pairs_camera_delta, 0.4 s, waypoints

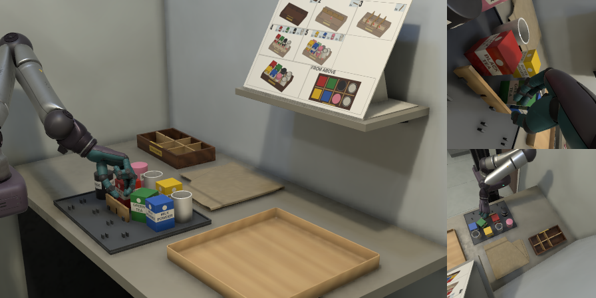R -269 114 1681, 31 94 -15, 82 -19 53, 16, tips 15 31 124, 24 62 126, 6 62 125, -10 40 66, -21 39 59. Base. Camera 717, -2 -95 -32

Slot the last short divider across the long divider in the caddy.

position x=+0 y=+19 z=+6 grip=+4 thumb thumb_x=+0 thumb_y=-2 thumb_z=+0 index index_x=+0 index_y=+2 index_z=+0 middle middle_x=+0 middle_y=+2 middle_z=+0 ring ring_x=+0 ring_y=+0 ring_z=-1 little little_x=+0 little_y=+0 little_z=+0 | base forward=+0 left=+0 turn_left=+0.0
